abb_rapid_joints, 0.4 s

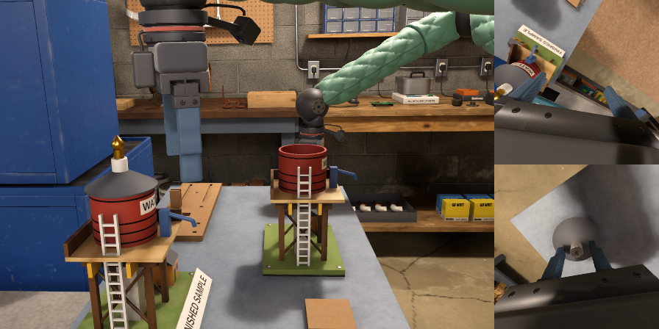R joints 34 116 -58 113 103 -62 35, 427 -782 47, 0 0 -100, 57 82 1, 46. L joints 106 7 -90 69 104 -97 63, 858 -160 298, 0 0 -100, 0 100 0, 110. Torso joints 546. Base. Camera 922 327 416, -26 -93 -26, -96 28 -2
T_ROB_R: MoveAbsJ [34.0,116.0,-58.4,112.8,103.0,-62.2,34.8], vmax, fine, tool0;
T_ROB_R: g_MoveTo 46.4;
T_ROB_L: MoveAbsJ [105.6,6.9,-90.4,69.1,103.8,-96.5,62.9], vmax, fine, tool0;
T_ROB_L: g_MoveTo 110.0;
Set_torso [545.6];
Set_base [0.0,0.0,0.0];

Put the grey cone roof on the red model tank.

T_ROB_R: MoveAbsJ [34.0,115.9,-58.4,112.8,103.0,-62.2,34.3], vmax, fine, tool0;
T_ROB_R: g_MoveTo 6.4;
